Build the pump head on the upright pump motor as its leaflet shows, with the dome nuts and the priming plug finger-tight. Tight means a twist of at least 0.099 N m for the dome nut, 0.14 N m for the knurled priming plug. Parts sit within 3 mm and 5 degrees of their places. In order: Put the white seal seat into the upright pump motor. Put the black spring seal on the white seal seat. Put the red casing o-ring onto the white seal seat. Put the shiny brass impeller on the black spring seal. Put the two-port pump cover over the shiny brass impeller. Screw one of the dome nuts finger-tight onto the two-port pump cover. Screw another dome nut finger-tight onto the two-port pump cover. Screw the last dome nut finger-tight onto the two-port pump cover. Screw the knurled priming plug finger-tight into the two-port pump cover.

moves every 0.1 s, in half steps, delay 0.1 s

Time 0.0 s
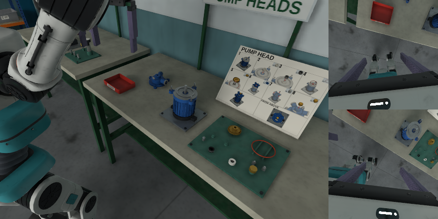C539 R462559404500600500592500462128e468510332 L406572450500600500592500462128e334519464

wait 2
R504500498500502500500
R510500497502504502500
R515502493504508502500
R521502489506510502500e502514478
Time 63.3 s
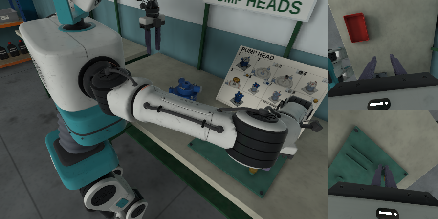C539 R592647357500600500482500402012e539559307 L488603504500600500571500570052e413535513

R442454558498472500500
R433454567500460500500
R431454571500454502500
R429454571500452502500e510476523
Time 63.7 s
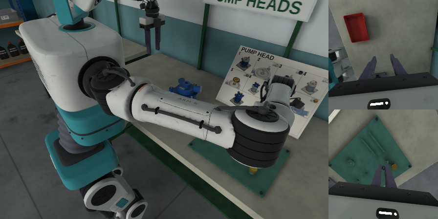C539 R580637370501600500506500400012e539557308 L488603504500600500571500570052e413535513

R429454571500450502500 Le500494498
R429454571500448502500
R429454569500450502500
R429456569500450502500
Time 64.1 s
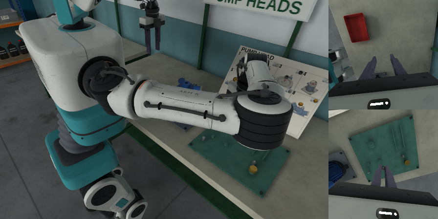C539 R564626386501600499542499409012e542551316 L488603504500600500571500571052e413534512

R431454571500450502500
R431454571500450502500
R431456571502450502500e512468563
R429458571502450502500
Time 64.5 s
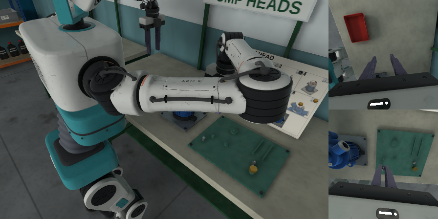C539 R549617401501600499573499432012e546545328 L488603504500600500571500570052e413534512

R429460571500450500500
R427464573500450500500
R425472575500450502500e498474584
R424480577500452502500e494480588
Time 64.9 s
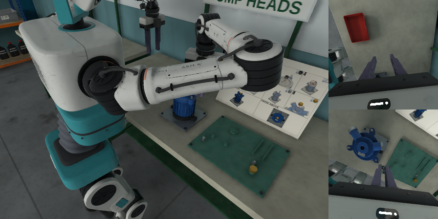C539 R533608417501600499593499464012e546539346 L488603504500600500571500570052e413534512

R424484577502456500500e488482589
R425488575502462500500e482484589
R433496567502474500500
R444504556502484502500
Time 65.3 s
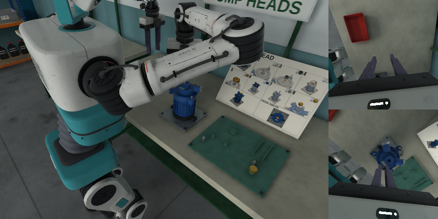C539 R517605433501600499600499495012e543536366 L488603504500600500571500570052e413534512

R465516536
R485524517
R496520506500500500500
hold
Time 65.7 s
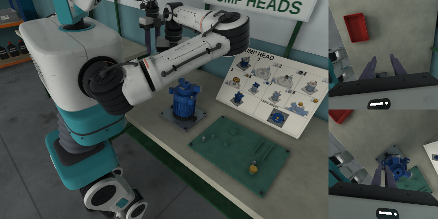C539 R510609440500600500600500500012e541538372 L488603504500600500571500570052e413534512

R500500500
hold
R500502498
R502514498
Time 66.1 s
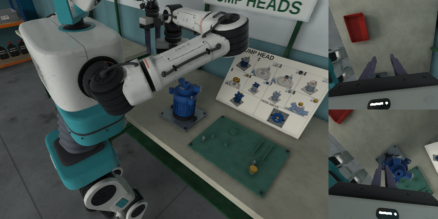C539 R510609440500600500600500500012e541538372 L488603504500600500571500570052e413534512

R502526498
R502528500502502500500
R502526500
R500522500
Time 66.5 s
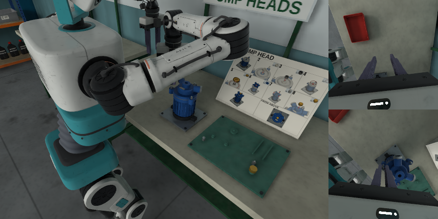C539 R510615440500600500600500499012e542541372 L488603504500600500571500570052e413534512

R500518500
R500512500
R500514500
hold
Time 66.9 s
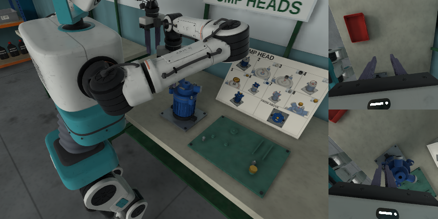C539 R510617440500600501600500499012e543542372 L488603504500600500571500570052e413534512

hold
hold
R500502498498548500500e496486502
R500504498498596500500
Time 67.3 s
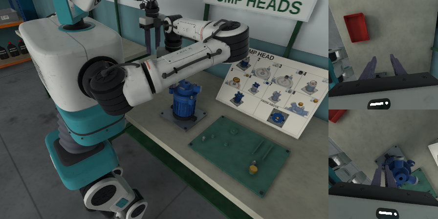C539 R510618440500600501599500485012e542541372 L488603504500600500571500570052e413534512

R500504498500614500500
R500504498500616500500e492480501
R500504498500616500500
R500504498500616502500
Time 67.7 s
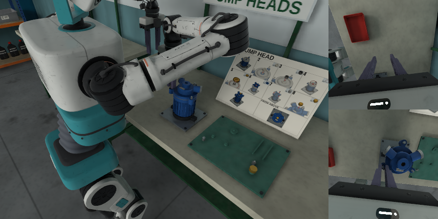C539 R510618440501600501553500415012e541537372 L488603504500600500571500570052e413534512

R500504498500616502500e492478501
R500504498500618502500
R500504498500618500500
R500504500500616500500e488476503
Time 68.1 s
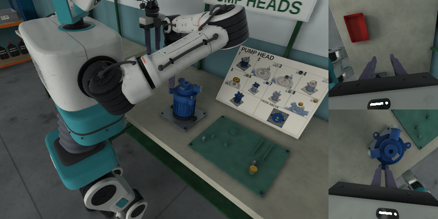C539 R510618440501600500468501405012e539532373 L488603504500600500571500570052e413534512

R500504500500616502500
R500504500500616502500
R500502500500616500500e484472503
R500502500500616500500
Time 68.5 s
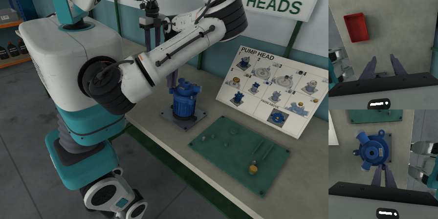C539 R510618440500600500407500463012e536527373 L488603504500600500571500570052e413534512

R500502500500616500500
R500502500500616500500e477468506
R500502500500616500500
R500502500500616500500
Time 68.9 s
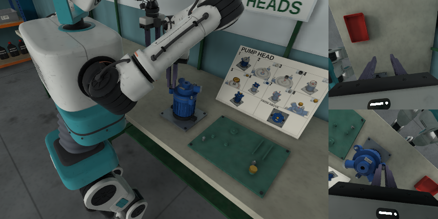C539 R510618440500600500412500548012e532520374 L488603504500600500571500570052e413534512

R502502500500614500500
R502502500500614500500e467466510
R502502500500616500500
R502502500500616500500
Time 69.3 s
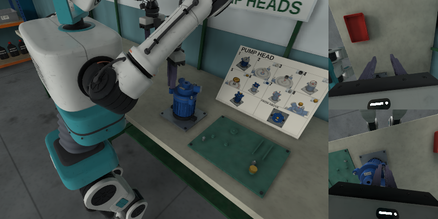C539 R510618440500600500469500595012e527515376 L488603504500600500571500570052e413534512

R502502498500616500500e471476510
R502502498500608500510e477484508
R502502498500568500509
hold
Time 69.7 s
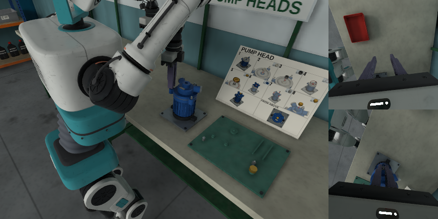C539 R510618440500600501550500587012e520509377 L488603504500600500571500570052e413534512

hold
R500502500500492498500
R498500502500452498500
R498500502498406500500
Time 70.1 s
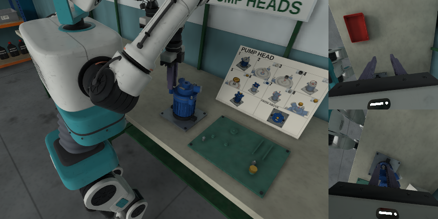C539 R510618440501600500538499593021e521510377 L488603504500600500571500570052e413534512

R500500500498386500500
R500500500500386500500
R500498500500386500500
R500500500500384500500
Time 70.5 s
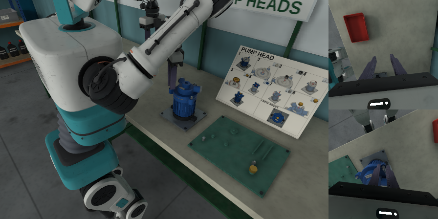C539 R510618440500600500455500589021e529518375 L488603504500600500571500570052e413534512

R500500502500384500500
R500500500500384500500
R500500500500384500500e518526495
R500500500500386500500
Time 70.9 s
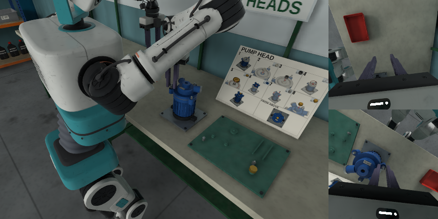C539 R510618440500600500402500522021e535525374 L488603504500600500571500570052e413534512

R500500500500386500500
R500500500500384500500
R500500500500384500500e512522499
R498500500498384500500
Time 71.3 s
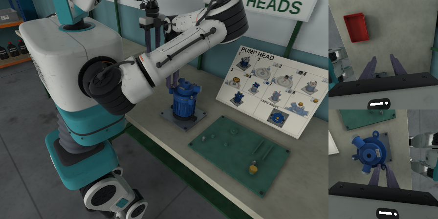C539 R510618440500600500420500440021e538531373 L488603504500600500571500570052e413534512

R498500500500384500500
R500502500500384500500
R502500498500384498500e506518500
R500498500500386498500
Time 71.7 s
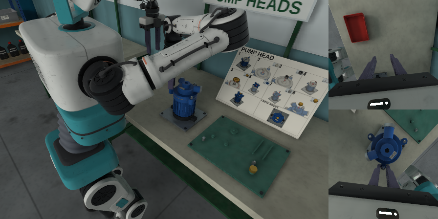C539 R510618440500600500495500400021e541536372 L488603504500600500571500570052e413534512

R498500500498386500500
R500500500498384500500e506518502
R500500500500384500500
R500500500500384500500
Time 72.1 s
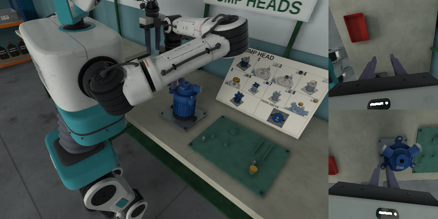C539 R510618440500600500573500432021e542540372 L488603504500600500571500570052e413534512

R500500500500384500500e504516500
R500500500500392498479
R500500500500432498500
hold
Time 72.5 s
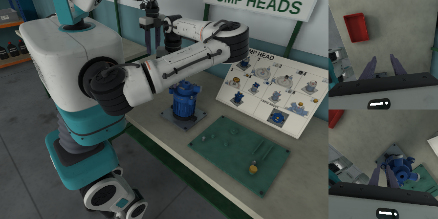C539 R510618440500600500600500498021e543543372 L488603504500600500571500570052e413534512

hold
R500500500
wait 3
R500500500500548500500
R500500500500596500500e496484502
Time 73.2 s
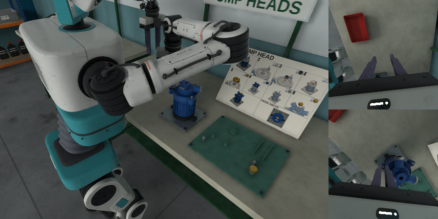C539 R510618440500600500600500494012e543543372 L488603504500600500571500570052e413534512

R500500500500614500500
R500500500500616502500
R502500500500616502500e494480498
R502500500500616500500
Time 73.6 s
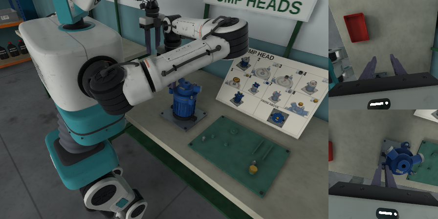C539 R510618440500600500561500421012e542539373 L488603504500600500571500570052e413534512

R502500500500616500500
R502500498500616500500e492478497
R502500498500616500500
R502500498500616500500
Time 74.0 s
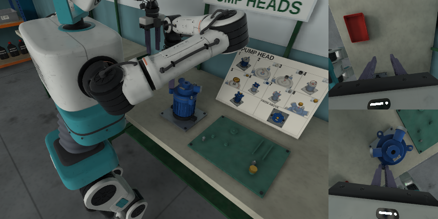C539 R510618440500600500479500402012e540534373 L488603504500600500571500571052e413534512

R502500498500616500500e488474501
R502500498500616500500
R502500498500616498500
R500500496500616498500
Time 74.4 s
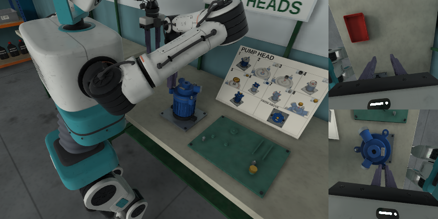C539 R510618440500600500411500454012e537529373 L488603504500600500571500570052e413534512

R500500496500616500500e482470503
R500500496500614500500
R500500496500614500500
R500500496498616500500e477468506
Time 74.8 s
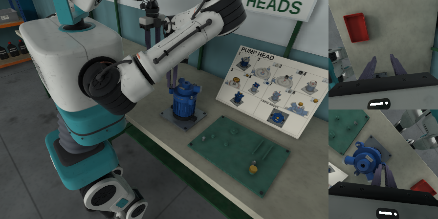C539 R510618440500600501407500538012e534523374 L488603504500600500571500570052e413534512

R498500498498616500500
R498500498500616500500
R498500498500616500500e469466508
R498500498500616502500
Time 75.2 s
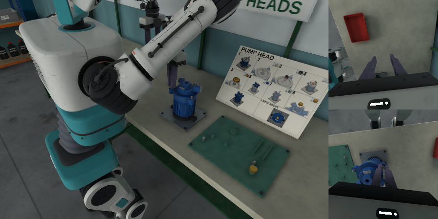C539 R510618440500600501470499595012e528516375 L488603504500600500571500570052e413534512

R498500498500614502500
R498500498500606500510
R498500500500568500509
hold
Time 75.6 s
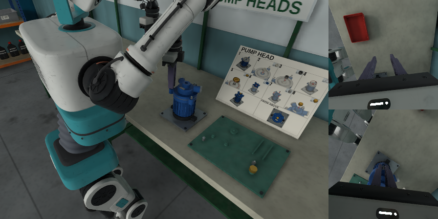C539 R510618440501600501547499588016e522510377 L488603504500600500571500570052e413534512

hold
R502500500498492500500
R500500500498452500500
R500500500500408500500e527522492
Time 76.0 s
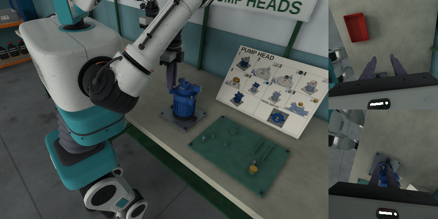C539 R510618440500600500549500587021e522511377 L488603504500600500571500570052e413534512

R500500500500388500500
R500500500500384500500
R500500500500384500500
R502500500500384500500
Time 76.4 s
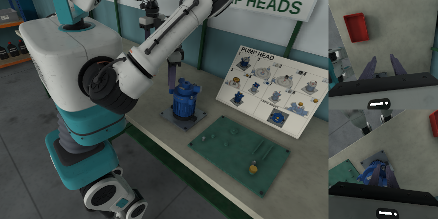C539 R510618440500600500464500593021e530519375 L488603504500600500571500570052e413534512

R500500500500384500500
R500500500500384500500e518526495
R500500500500384500500
R500500500500386500500
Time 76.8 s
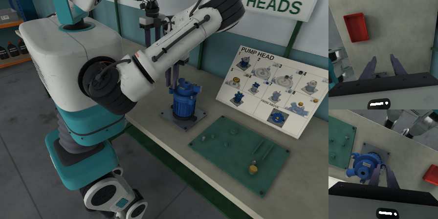C539 R510618440500600500410500543021e534524374 L488603504500600500571500570052e413534512

R500500500500386500500
R500502500500384500500e514524497
R500502500500384498500
R500500500500384498500
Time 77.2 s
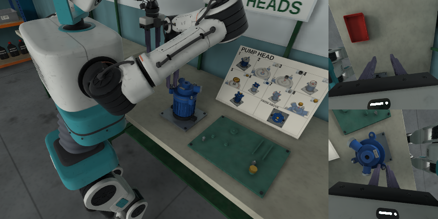C539 R510618440500600500409500458021e538530373 L488603504500600500571500570052e413534512

R500500500498384500500
R500500500498384500500e510522499
R500500500500386500500
R500500500500386500500
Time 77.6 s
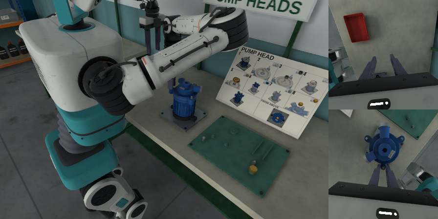C539 R510618440500600500474500404021e540535373 L488603504500600500571500570052e413534512

R500502500498384500500e506516500
R500500500498384500500
R498500500500384500500
R500500500500384500500
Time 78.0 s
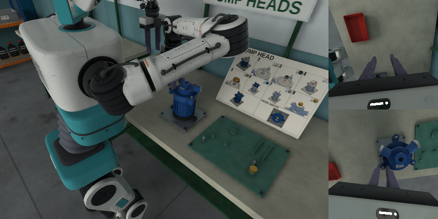C539 R510618440500600500565500424021e542541373 L488603504500600500571500570052e413534512

R500500500500384498500e504512500
R500500500500392498479
R500500500500432500500
hold
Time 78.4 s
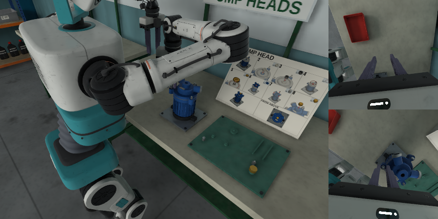C539 R510618440500600500600500495021e543543372 L488603504500600500571500570052e413534512

R500500500
hold
hold
hold
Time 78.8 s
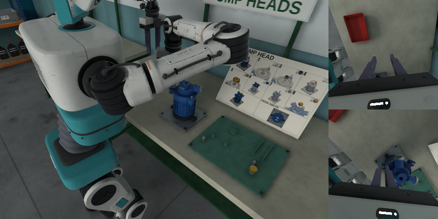C539 R510618440500600500600500499012e543544372 L488603504500600500571500570052e413534512

hold
R500500500500548500500
R500500500500596500500e494482502
R500500500500614500500
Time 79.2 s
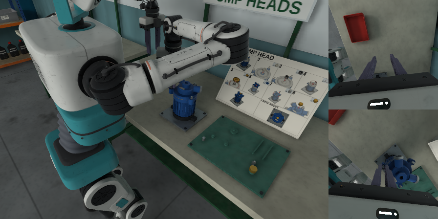C539 R510618440500600500597500474012e543542372 L488603504500600500571500570052e413534512

R500500500500616500500
R500500500500616500500
R502500500500616500500e492478501
R502500498500616500500
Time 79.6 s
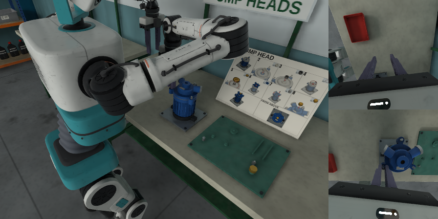C539 R510618440500600500543500410012e541538373 L488603504500600500571500570052e413534512

R502500498500616500500
R502500498500616500500e492478499
R502500498500616500500
R502500498500616500500
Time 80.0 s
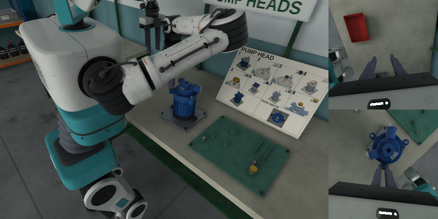C539 R510618440500600500458500409012e539534373 L488603504500600500571500570052e413534512

R502500498500616500500e488474499
R500500498500616500500
R500500498500616500500
R500500498500614500500e484470501
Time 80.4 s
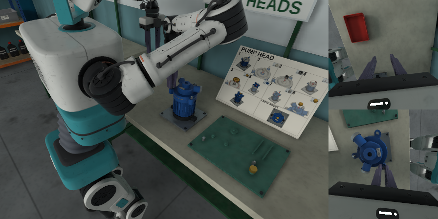C539 R510618440500600500403500474012e537529373 L488603504500600500571500570052e413534512

R500500498500614500500
R500500498500616500500
R500500498500616500500
R500500498500616500500e475466506
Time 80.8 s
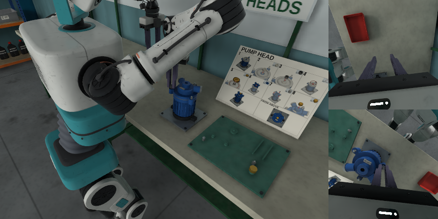C539 R510618440500600500418500557012e533522374 L488603504500600500571500570052e413534512

R498500498500616500500
R498500498500616500500
R498500498500616500500
R498500498500616500500
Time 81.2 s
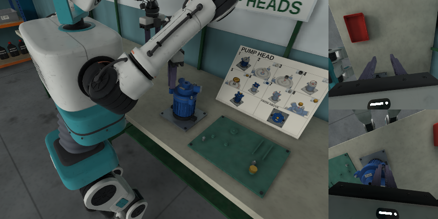C539 R510618440500600500491500600012e527515376 L488603504500600500571500570052e413534512

R498500498500608500510e461466511
R498500500500566500509
R498500500500522500500
hold
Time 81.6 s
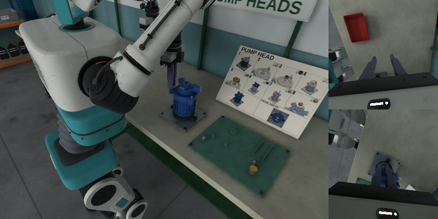C539 R510618440500600500551500586018e522511377 L488603504500600500571500570052e413534512

R500500500500492500500
R500500500500452500500
R502500500500408500500
R502500500500388500500
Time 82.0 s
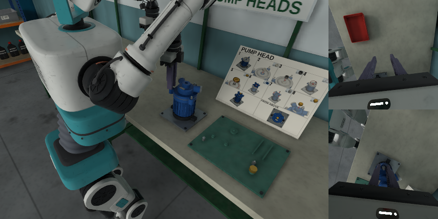C539 R510618440500600500529500596021e525514376 L488603504500600500571500570052e413534512

R500500500500384500500
R500500500500384498500
R500500500500384498500
R500500500498384500500e520528497
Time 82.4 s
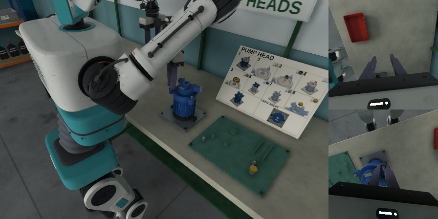C539 R510618440500600500445500584021e532521374 L488603504500600500571500570052e413534512

R500502500498384500500
R500500500500384500500
R500500500500386500500
R500500500500386500500e514524497
